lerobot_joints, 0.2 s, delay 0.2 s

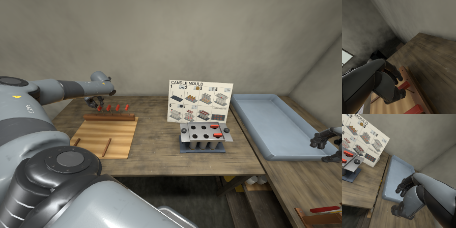R joints 7 72 6 131 64 -81 32, 511 -325 295, -1 -1 -100, 99 13 -1, 34, tips 17 22 123, 26 72 125, 6 72 124, -13 40 66. L joints 46 97 -76 81 71 -77 121, 420 730 154, 0 0 -100, 45 -89 0, 22, tips 17 -28 123, 25 -66 124, 6 -66 124, -13 -40 67. Torso joints 629. Base. Head 27 45. Camera 123 37 647, 63 32 -70, 46 -89 0
{"right_j1.pos": 7.3, "right_j2.pos": 72.0, "right_j3.pos": 5.9, "right_j4.pos": 130.9, "right_j5.pos": 64.3, "right_j6.pos": -81.1, "right_j7.pos": 32.0, "right_grip.pos": 35, "right_thumb_x.pos": 16.9, "right_thumb_y.pos": 21.5, "right_thumb_z.pos": 123.5, "right_index_x.pos": 25.8, "right_index_y.pos": 72.2, "right_index_z.pos": 124.6, "right_middle_x.pos": 5.6, "right_middle_y.pos": 71.9, "right_middle_z.pos": 124.2, "right_ring_x.pos": -13.1, "right_ring_y.pos": 40.4, "right_ring_z.pos": 66.3, "left_j1.pos": 46.4, "left_j2.pos": 96.9, "left_j3.pos": -76.1, "left_j4.pos": 80.6, "left_j5.pos": 71.0, "left_j6.pos": -77.4, "left_j7.pos": 120.9, "left_grip.pos": 23, "left_thumb_x.pos": 17.1, "left_thumb_y.pos": -27.5, "left_thumb_z.pos": 123.1, "left_index_x.pos": 25.2, "left_index_y.pos": -65.9, "left_index_z.pos": 124.4, "left_middle_x.pos": 5.6, "left_middle_y.pos": -66.0, "left_middle_z.pos": 124.5, "left_ring_x.pos": -13.1, "left_ring_y.pos": -40.2, "left_ring_z.pos": 66.7, "t1.pos": 628.6, "forward.pos": 0.0, "left.pos": 0.0, "turn_left.pos": 0.0, "pan.pos": 27.1, "tilt.pos": 44.6}

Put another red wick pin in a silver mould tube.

{"right_j1.pos": 7.3, "right_j2.pos": 72.0, "right_j3.pos": 5.8, "right_j4.pos": 130.9, "right_j5.pos": 64.3, "right_j6.pos": -81.1, "right_j7.pos": 32.1, "right_grip.pos": 36, "right_thumb_x.pos": 17.2, "right_thumb_y.pos": 21.0, "right_thumb_z.pos": 123.5, "right_index_x.pos": 25.6, "right_index_y.pos": 72.1, "right_index_z.pos": 124.5, "right_middle_x.pos": 5.6, "right_middle_y.pos": 71.9, "right_middle_z.pos": 124.2, "right_ring_x.pos": -13.3, "right_ring_y.pos": 39.8, "right_ring_z.pos": 66.2, "left_j1.pos": 45.8, "left_j2.pos": 96.0, "left_j3.pos": -76.3, "left_j4.pos": 80.0, "left_j5.pos": 70.7, "left_j6.pos": -76.5, "left_j7.pos": 121.4, "left_grip.pos": 23, "left_thumb_x.pos": 17.1, "left_thumb_y.pos": -28.1, "left_thumb_z.pos": 123.1, "left_index_x.pos": 25.2, "left_index_y.pos": -65.3, "left_index_z.pos": 124.4, "left_middle_x.pos": 5.6, "left_middle_y.pos": -64.6, "left_middle_z.pos": 124.5, "left_ring_x.pos": -13.2, "left_ring_y.pos": -40.4, "left_ring_z.pos": 65.9, "t1.pos": 628.6, "forward.pos": 0.1, "left.pos": 0.0, "turn_left.pos": 0.0, "pan.pos": 27.0, "tilt.pos": 44.6}
